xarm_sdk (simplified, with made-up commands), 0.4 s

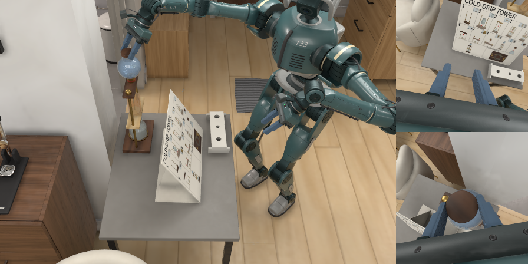R 703 -314 502, 59 -2 -81, -3 -100 0, 50. L 476 249 424, 53 -37 -76, -57 -82 0, 39. Base. Camera 1264 866 1450, -41 -53 -74, -80 60 2
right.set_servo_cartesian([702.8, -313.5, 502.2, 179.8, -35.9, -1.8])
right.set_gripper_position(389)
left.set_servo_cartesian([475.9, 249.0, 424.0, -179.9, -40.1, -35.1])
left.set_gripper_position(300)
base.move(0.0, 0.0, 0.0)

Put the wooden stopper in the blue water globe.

right.set_servo_cartesian([703.3, -314.4, 495.8, 179.7, -35.5, -1.8])
right.set_gripper_position(312)
left.set_servo_cartesian([476.9, 248.7, 423.6, -180.0, -40.0, -35.2])
